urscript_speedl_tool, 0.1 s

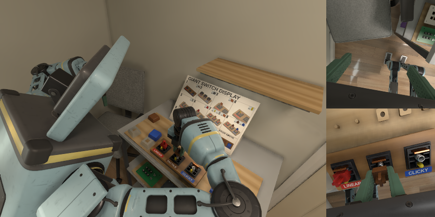R 97 570 432, 0 100 0, 74 0 -68, 27. L -362 536 772, 0 100 0, 74 0 -67, 110. Base. Camera 658, 3 60 80, 100 -5 0

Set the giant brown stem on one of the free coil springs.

speedl(in_tool([-0.004, -0.003, 0.013, 0.00, 0.00, 0.00]), a=5) # right
rq_move(205) # right
speedl(in_tool([0.000, 0.000, 0.000, 0.00, 0.00, 0.00]), a=5) # left
rq_move(0) # left
set_base([0.000, 0.000, 0.00])
